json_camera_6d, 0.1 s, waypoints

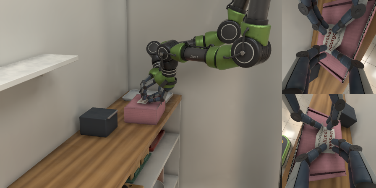R 27 5 1611, -46 77 -45, -86 -51 0, 10, tips 0 -13 145, 12 14 147, -12 14 147. L 30 17 1547, -60 63 49, 77 63 12, 11, tips 0 15 144, 12 -13 146, -12 -13 146. Base. Camera 534, -1 -96 -28
{"right": {"position": [0.027, 0.005, 1.611], "rotation": [0.227, -0.383, -0.895, -0.860, -0.510, 0.000], "gripper": 0.010, "thumb": [0.000, -0.013, 0.145], "index": [0.012, 0.014, 0.147], "middle": [-0.012, 0.014, 0.147]}, "left": {"position": [0.030, 0.017, 1.547], "rotation": [0.230, -0.452, 0.862, 0.769, 0.627, 0.124], "gripper": 0.011, "thumb": [0.000, 0.015, 0.144], "index": [0.012, -0.013, 0.146], "middle": [-0.012, -0.013, 0.146]}, "base": [0.000, 0.000, 0.000]}

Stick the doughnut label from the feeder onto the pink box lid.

{"right": {"position": [0.026, 0.008, 1.612], "rotation": [0.210, -0.378, -0.902, -0.859, -0.511, 0.014], "gripper": 0.018, "thumb": [0.000, -0.021, 0.148], "index": [0.012, 0.014, 0.147], "middle": [-0.012, 0.015, 0.147]}, "left": {"position": [0.028, 0.021, 1.547], "rotation": [0.202, -0.493, 0.846, 0.880, 0.470, 0.064], "gripper": 0.024, "thumb": [0.000, 0.025, 0.146], "index": [0.012, -0.016, 0.146], "middle": [-0.012, -0.016, 0.146]}, "base": [0.000, 0.000, 0.000]}
